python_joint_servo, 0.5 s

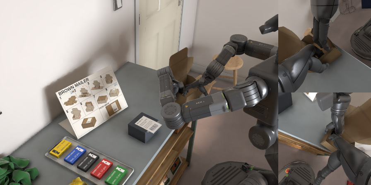R joints 95 -9 -92 101 64 -91 99, 332 169 870, -22 -3 -98, 96 18 -22, 96, tips 15 -37 106, 21 131 106, 4 130 108, -12 131 104, -31 125 83. L joints 60 52 -55 98 95 -75 -50, 459 203 816, 0 5 -100, -5 100 5, 8, tips 15 -35 124, 21 -58 126, 4 -57 123, -13 -55 121, -27 -54 109. Torso joints 225. Base. Camera -459 1198 1831, 64 -50 -59, -61 -79 0
right.servo_j([1.656, -0.159, -1.609, 1.757, 1.122, -1.596, 1.733])
right.gripper.move(0.096)
right.move_thumb(0.015, -0.037, 0.106)
right.move_index(0.021, 0.131, 0.106)
right.move_middle(0.004, 0.130, 0.108)
right.move_ring(-0.012, 0.131, 0.104)
right.move_little(-0.031, 0.125, 0.083)
left.servo_j([1.050, 0.901, -0.963, 1.711, 1.664, -1.310, -0.876])
left.gripper.move(0.008)
left.move_thumb(0.015, -0.035, 0.124)
left.move_index(0.021, -0.058, 0.126)
left.move_middle(0.004, -0.057, 0.123)
left.move_ring(-0.013, -0.055, 0.121)
left.move_little(-0.027, -0.054, 0.109)
torso.move(0.225)
base.move(0.000, 0.000, 0.000)

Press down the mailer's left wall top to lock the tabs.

right.servo_j([1.634, -0.157, -1.616, 1.720, 1.154, -1.587, 1.700])
right.move_thumb(0.015, -0.036, 0.106)
right.move_index(0.021, 0.127, 0.110)
right.move_ring(-0.012, 0.131, 0.105)
left.servo_j([1.053, 0.901, -0.962, 1.709, 1.666, -1.313, -0.878])
left.gripper.move(0.016)
left.move_thumb(0.015, -0.031, 0.124)
left.move_index(0.021, -0.063, 0.126)
left.move_middle(0.004, -0.061, 0.123)
left.move_ring(-0.013, -0.063, 0.121)
left.move_little(-0.027, -0.063, 0.109)
